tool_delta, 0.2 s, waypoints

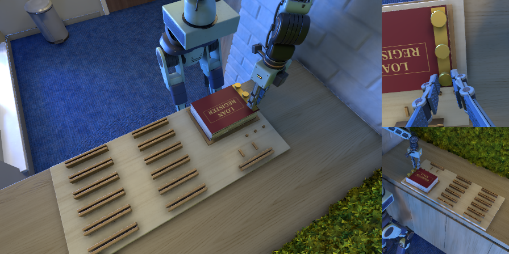R 247 575 433, 1 100 -1, 78 0 62, 23. Base. Camera 687, 2 87 49, 100 -3 0

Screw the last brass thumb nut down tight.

R501499501500501539477 B500500500
